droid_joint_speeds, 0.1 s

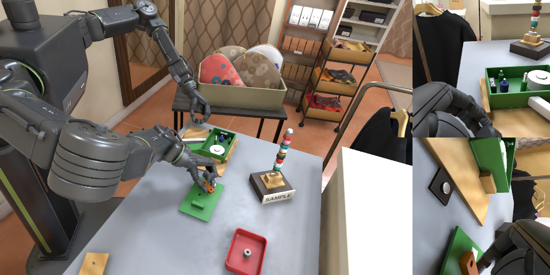R joints 100 44 -130 123 18 -68 59, 519 -201 18, 38 -54 -76, 82 58 0, 5, tips 13 27 105, 13 51 106, 6 36 62, -8 34 55, -18 33 50. L joints 98 54 -125 114 47 -15 95, 497 103 39, -11 -61 -78, -98 17 1, 18, tips 13 -24 104, 20 -56 105, 6 -54 105, -8 -36 47, -18 -35 43. Torso joints 657. Base. Camera 439 -676 585, 9 77 -63, 100 -6 8

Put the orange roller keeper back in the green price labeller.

[0.00, 0.00, 0.00, 0.00, 0.00, 0.00, 0.00, 0.99, 0.000, 0.000, 0.000, 0.000, 0.000, 0.000, 0.000, 0.000, 0.000, 0.000, 0.000, 0.000, 0.000, 0.000, 0.000, 0.00, 0.00, 0.00, 0.00, 0.00, 0.00, 0.00, 0.96, 0.000, 0.000, 0.000, 0.000, 0.000, 0.000, 0.000, 0.000, 0.000, 0.000, 0.000, 0.000, 0.000, 0.000, 0.000, 0.000, 0.000, 0.000, 0.00]
